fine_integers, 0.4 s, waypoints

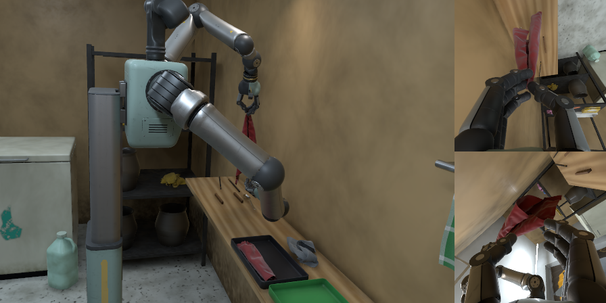R 490 89 224, 2 99 16, -63 13 -77, 46, tips 0 -32 145, 23 31 147, 0 31 147, -23 31 147. L 478 230 490, 14 40 -91, -94 34 0, 0, tips 0 4 142, 23 -5 145, 0 -11 147, -23 -5 145. Base. Camera -110 -1334 691, 30 93 -23, 95 -29 6
48984,8870,22386,-13491,4906,5485,4590,0,-3244,14504,2303,3136,14661,0,3116,14668,-2303,3121,14671,47827,23016,49021,-15914,22617,3555,0,0,430,14237,2303,-486,14452,0,-1146,14688,-2303,-451,14454,0,0,0

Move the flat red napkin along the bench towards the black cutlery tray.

50031,12470,23315,-11557,2106,1625,4086,0,-2939,14508,2303,2831,14662,0,2811,14669,-2303,2816,14672,47825,23023,49021,-15913,22616,3559,0,0,145,14035,2303,-474,14455,0,-518,14470,-2303,-440,14457,-3,17,1
